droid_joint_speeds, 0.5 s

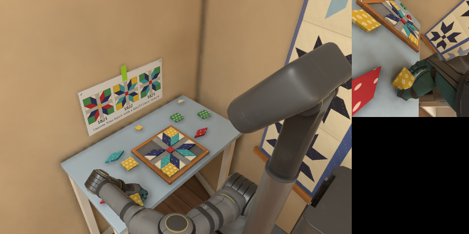R joints -92 77 -81 93 43 94 110, 371 192 836, 0 0 -100, -30 -95 0, 51, tips 13 7 105, 18 71 105, 3 71 106. Torso joints 489. Base. Camera -133 481 1691, 55 -55 -63, -70 -71 1

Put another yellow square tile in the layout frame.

[-0.03, -0.10, -0.10, 0.11, -0.11, -0.01, -0.13, 0.54, 0.000, 0.000, 0.000, 0.000, 0.000, 0.000, 0.000, 0.000, 0.000, 0.000, 0.000, 0.000, 0.000]
